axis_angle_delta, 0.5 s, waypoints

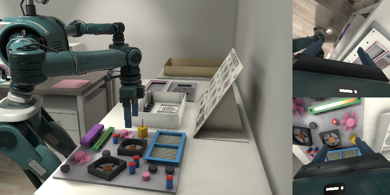R 400 -374 101, 0 0 -100, 31 95 0, 87. L 388 356 133, 0 -1 -100, 100 -3 0, 110. Base. Camera 345 -1228 462, 12 94 -32, 99 -13 -2

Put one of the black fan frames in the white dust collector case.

right position: -0.2 -4.8 -4.1; rotation: -0.04 -0.06 -1.00 2.3
left position: 0.0 0.0 0.0
